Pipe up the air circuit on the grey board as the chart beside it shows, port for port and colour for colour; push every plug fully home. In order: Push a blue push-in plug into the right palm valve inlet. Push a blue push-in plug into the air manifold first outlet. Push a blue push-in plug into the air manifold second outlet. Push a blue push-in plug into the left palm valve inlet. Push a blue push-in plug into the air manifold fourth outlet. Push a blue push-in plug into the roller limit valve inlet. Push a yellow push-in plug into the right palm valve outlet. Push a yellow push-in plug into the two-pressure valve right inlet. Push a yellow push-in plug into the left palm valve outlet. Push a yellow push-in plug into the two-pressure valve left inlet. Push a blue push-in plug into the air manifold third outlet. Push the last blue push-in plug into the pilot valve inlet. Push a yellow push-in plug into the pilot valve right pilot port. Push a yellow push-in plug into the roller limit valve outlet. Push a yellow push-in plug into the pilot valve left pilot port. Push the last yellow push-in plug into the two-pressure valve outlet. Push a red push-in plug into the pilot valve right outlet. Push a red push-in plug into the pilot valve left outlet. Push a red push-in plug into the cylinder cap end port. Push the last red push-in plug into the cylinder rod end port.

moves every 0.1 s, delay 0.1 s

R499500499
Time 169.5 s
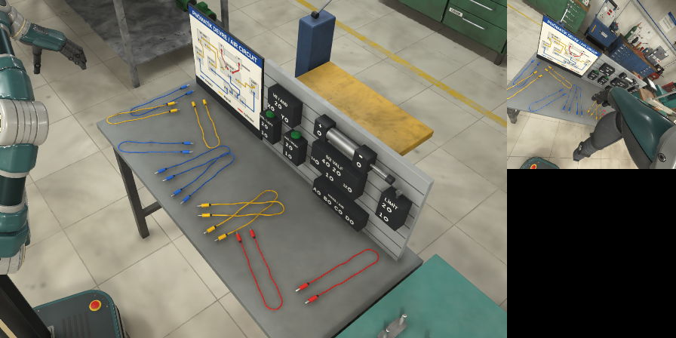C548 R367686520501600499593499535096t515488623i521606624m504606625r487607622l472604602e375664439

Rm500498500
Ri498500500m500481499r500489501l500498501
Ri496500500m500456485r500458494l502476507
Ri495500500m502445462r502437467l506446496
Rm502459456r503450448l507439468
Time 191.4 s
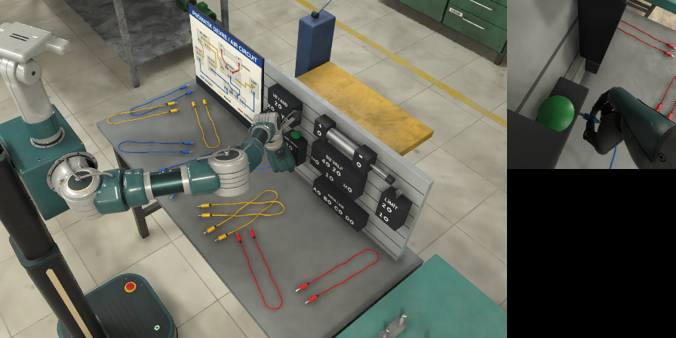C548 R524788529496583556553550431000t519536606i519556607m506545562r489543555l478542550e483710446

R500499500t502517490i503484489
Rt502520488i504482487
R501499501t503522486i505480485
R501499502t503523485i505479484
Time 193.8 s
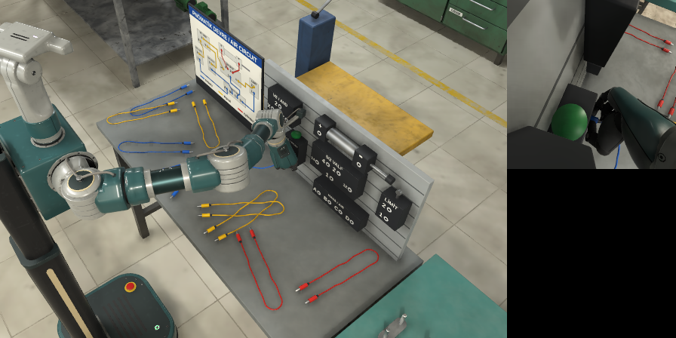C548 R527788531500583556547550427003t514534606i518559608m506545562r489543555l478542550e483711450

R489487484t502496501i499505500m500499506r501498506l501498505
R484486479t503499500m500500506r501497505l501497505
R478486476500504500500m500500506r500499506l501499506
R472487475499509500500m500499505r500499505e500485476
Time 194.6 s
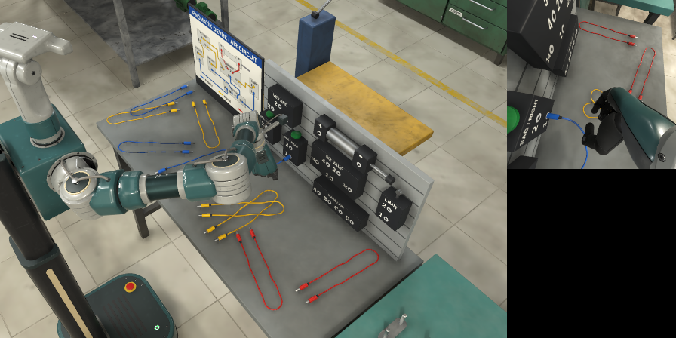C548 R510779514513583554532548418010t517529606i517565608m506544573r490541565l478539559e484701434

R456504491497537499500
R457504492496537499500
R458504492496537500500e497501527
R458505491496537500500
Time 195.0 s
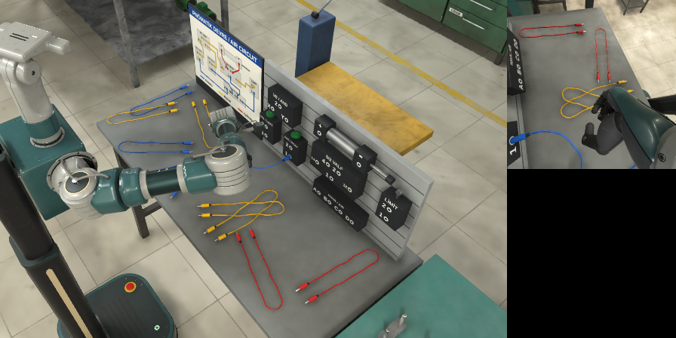C548 R494781509538584537489545411010t517529606i517565608m506544574r490540566l478539559e483701441

R458504491496537501500
R458504492496537501500
R460504493496537502500
R461504494496537502500
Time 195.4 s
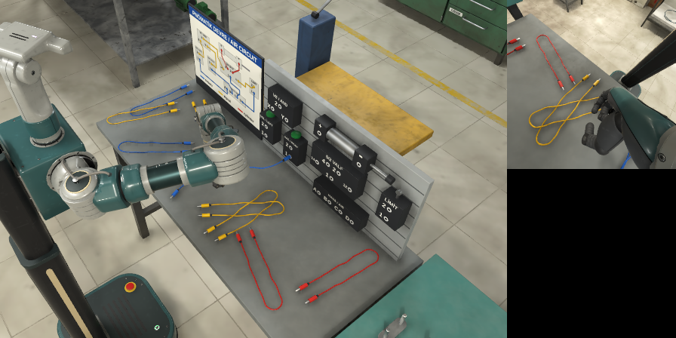C548 R476783504551586505440540431010t517529606i517565608m506544574r490540566l478539559e482703451

R463503496496537503500
R464502499496537504500e499507507
R466501503496537504500
R468501505496537505500
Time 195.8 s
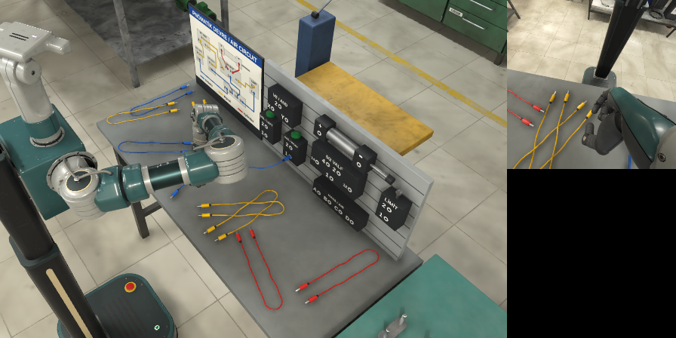C548 R462784501544587477413534464010t517529606i517565608m506544574r490540566l478539559e482705453

R469501506497537506500
R470501506498537506500
R470500506499536506500
R470500506499536506500
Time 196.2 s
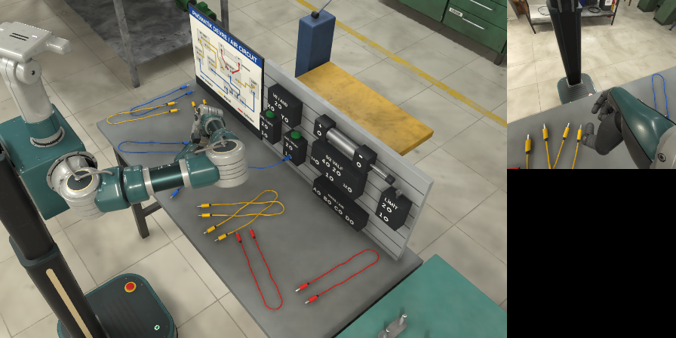C548 R448784503519588456404527512010t517529606i517565608m506544574r490540566l478539559e482709451

R471501506500536506500
R473503508501536507500
R477507514502534508500
R482512523503531508500
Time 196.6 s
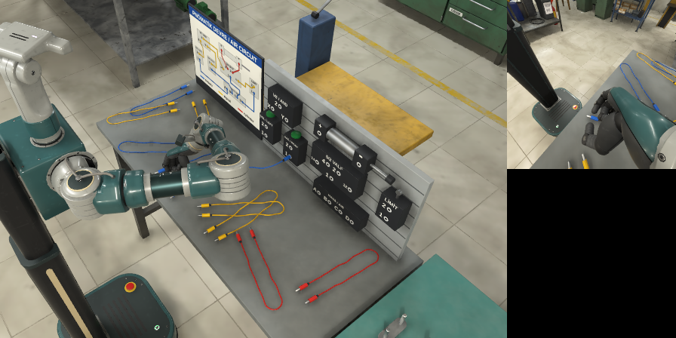C548 R435785505487588454421519559010t517529606i517565608m506544574r490540566l478539559e484712443

R489519533504527508500
R494525539505524508500
R496530537506519507500
R497533531506515505500
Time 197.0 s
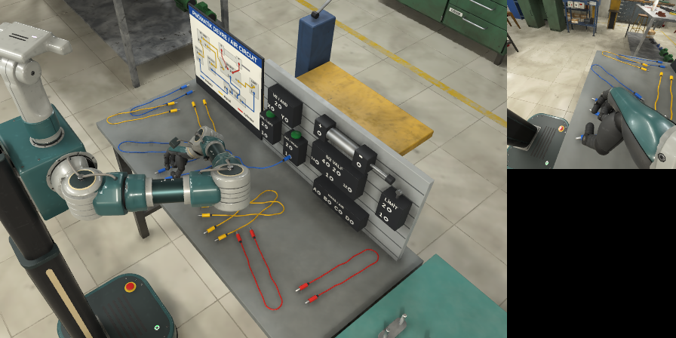C548 R429792519460586468449508586010t517529606i517565608m506544574r490540566l478539559e484720442

R498532521504510503500
R499528512503505501500
R498521505502502500500
R498514501
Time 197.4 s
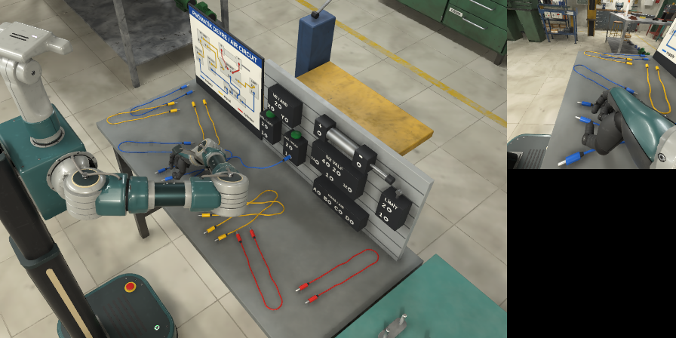C548 R428805529451585480463501593010t517529606i517565608m506544574r490540566l478539559e482731446

R499507500
R499502500
hold
hold
R498500500
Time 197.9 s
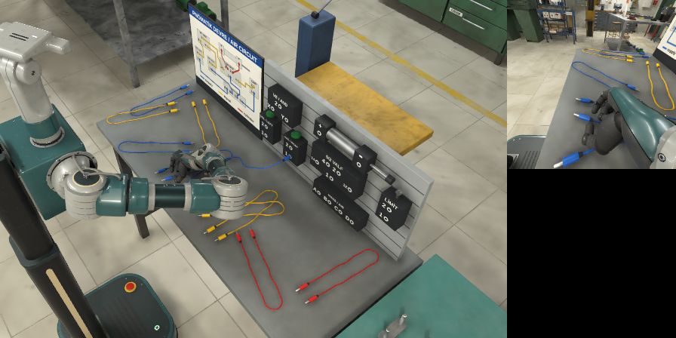C548 R428808529451585481464500593010t517529606i517565608m506544574r490540566l478539559e481733446

hold
R496501500
R495502500
R494503500500499500500
R494503500
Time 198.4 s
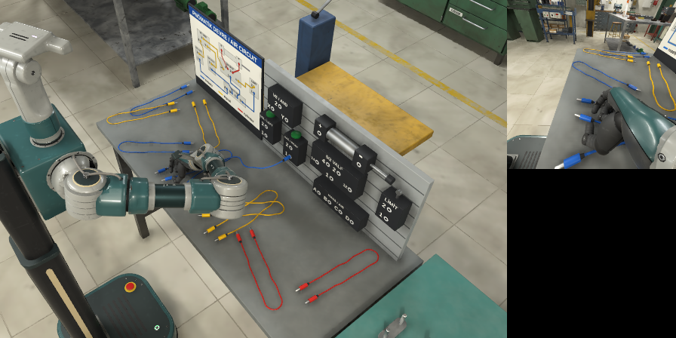C548 R427809529451585481464500593010t517529606i517565608m506544574r490540566l478539559e481733446

R494503500
R494503499500499499500
R495503499
R497503500
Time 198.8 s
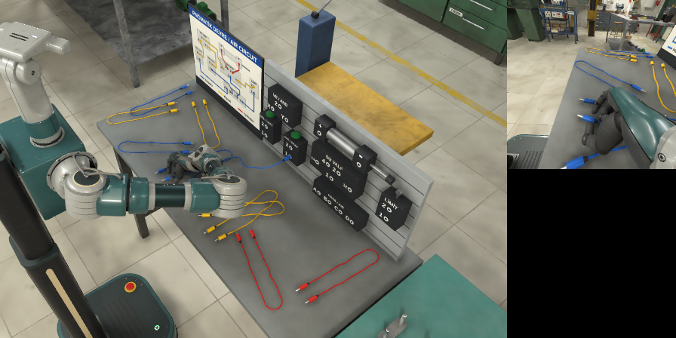C548 R425810529451585480462500592010t517529606i517565608m506544574r490540566l478539559e481734447

R498505500
R499506500
R499505500
R499505500
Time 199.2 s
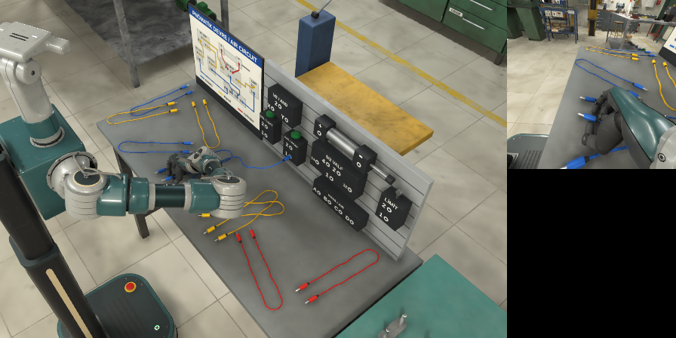C548 R425813529451585480462500593010t517529606i517565608m506544574r490540566l478539559e481735448

R499505500
R499505500
R499506500
R499500500
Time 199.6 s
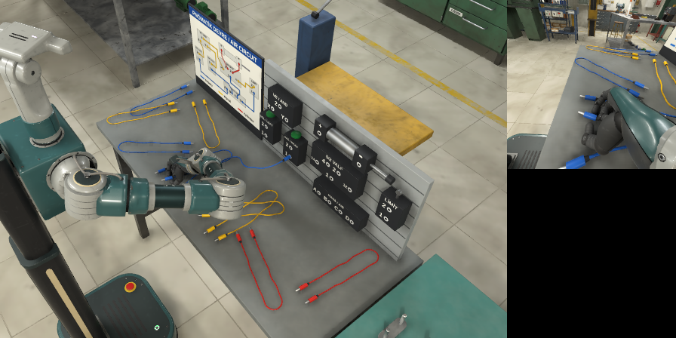C548 R425814529451585480462499592010t518529606i518565608m506544574r490540566l478539559e480737448

hold
hold
hold
hold
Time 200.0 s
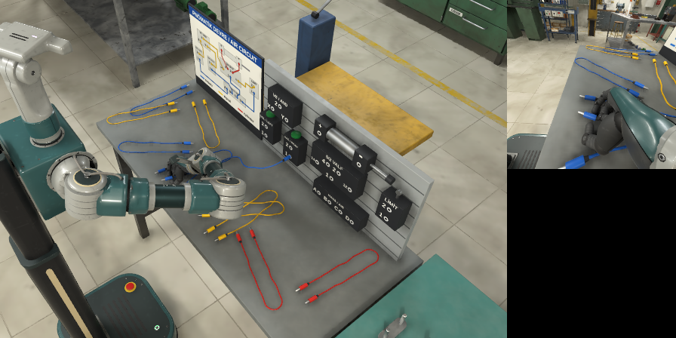C548 R425814529451585480462500592010t518529606i517565608m506544574r490540566l478539559e480736448

hold
Rt500503500i501497500
R498503500499500500500t500505500i501495500
R498504500
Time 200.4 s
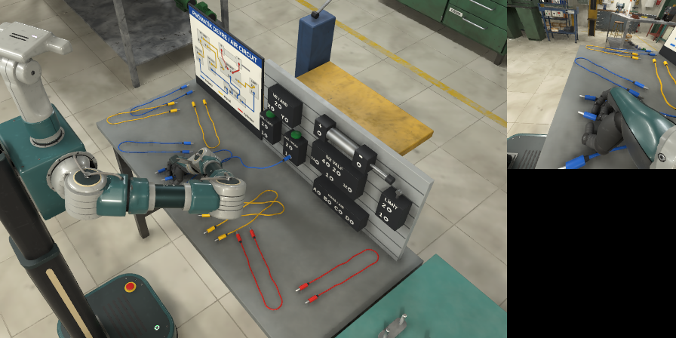C548 R425814529451585480462500593008t518531606i518564608m506544574r490540566l478539559e480736448

R498506500i500495500
R499506499499500501500i500496501
R499506499t499501501i500496501
R499507498t499499500i500499500
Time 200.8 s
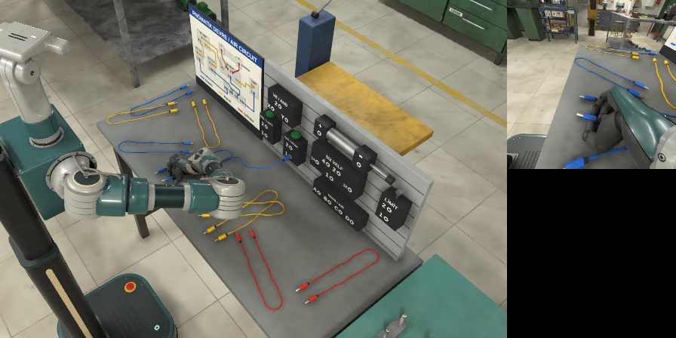C548 R425814529451585480462500593002t519534606i519558607m506544574r490540565l478539559e480737449

Rt499503498i500496498m500500498r500500499l501500499
Rt500506497i501494497m500500497r500500497l501500497
Rt500507497i501493497m500500497
Rm500500497r500500497
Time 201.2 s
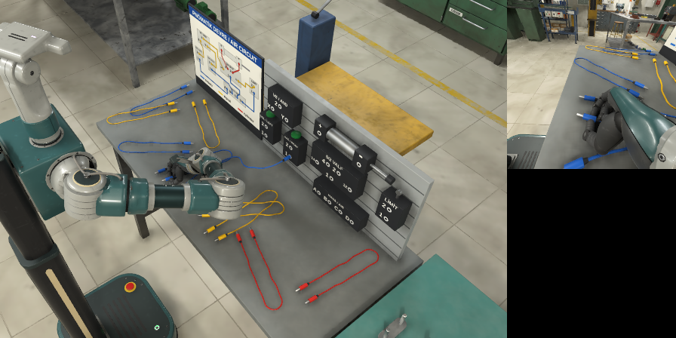C548 R425814530451585480462500593001t519535605i519557606m506544572r490540564l479539557e480737449

Rm500500497r500500497l501500498
Ri501494498m500500497l501500498
Rt500509497i502492497m500500497r500500497l500500498
R499505497500500501500t501515493i503486493m500500497l500500498
R499502497t501518490i503484490m500500497r500501497l500501498
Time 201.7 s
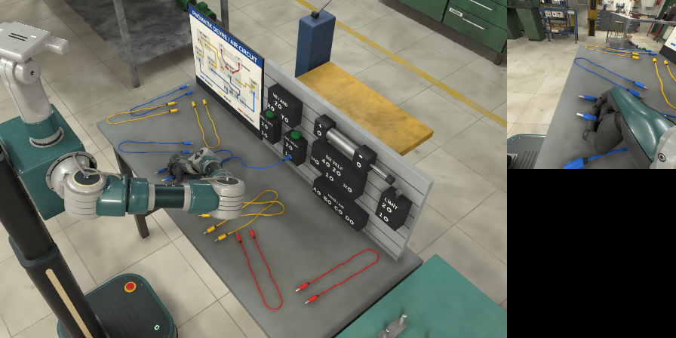C548 R425814530451585480462500593000t519535605i519557606m506544568r490540561l479539555e480737449

R499495497501501503500i503482489m500500497l500501498
R501488497502503504500t501518489r500501498
R507480495504507505500t501516491i503484491m500501498r500501498l500501499
R515478492505513504500t500512493i502488493m500501498l500501498
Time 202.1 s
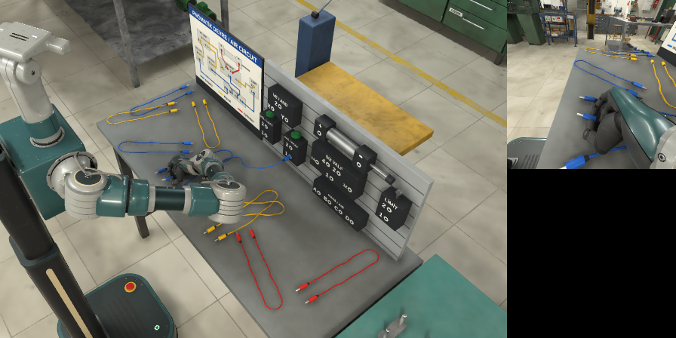C548 R425812529448583483464496593000t519536606i519556607m507544564r490541558l479541552e480738445

R525479488505520504500t500508496i502492496r500501498
R532482484505526504500i500491495r500501499l500501499
R539486481505531503500r499502499
R542489479505534502500t501510495e497480449
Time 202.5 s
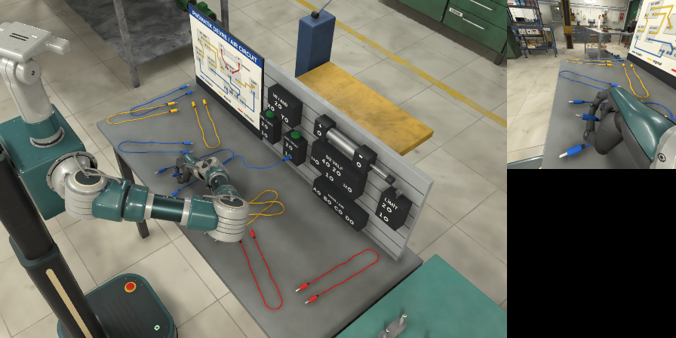C548 R435803525441581504490488599000t518535606i521556608m507545562r490542556l478542550e482734427

R543490479504535500500t501509495i501492495e497472460
R543492479502534499500i502491495m500500501e497470470
R542493479500534499500t501511494i502489494e495477474
R543496479498535499500t502513492i503488492e493487475
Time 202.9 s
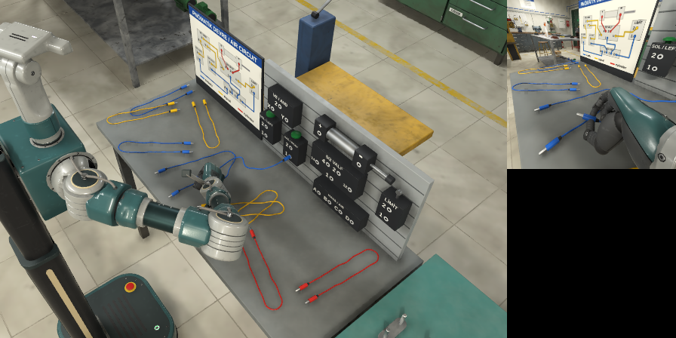C548 R454799517450579537539482590000t518535606i519556607m507545562r489543555l478542550e481723410

R542498479496535500500t502515491i503486491e492496477
R541500480496534501500t502517490i503485490e492504481
R541501481495534501500t502519489i504483489e493508484
R542500482494534502500i504483488e497503492
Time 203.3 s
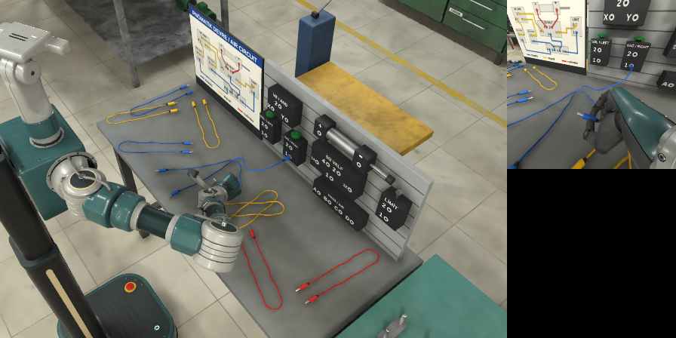C548 R475798508476580555582486556000t519536606i519556607m507545563r489543555l478542550e477721398

R541499482494534503500e501498501
R542498484495534503500e504497509
R542498484496534503500
R542499484497534504500
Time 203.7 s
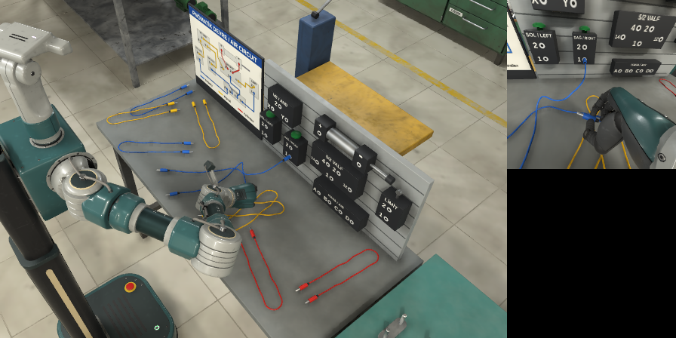C548 R492798501496584555598493517000t519536606i519556607m507545563r489543555l478542550e478721399

R542499484498534504500
R542499485498534503500e507500520
R542499485499534502500e508499525
R542499486499534500500
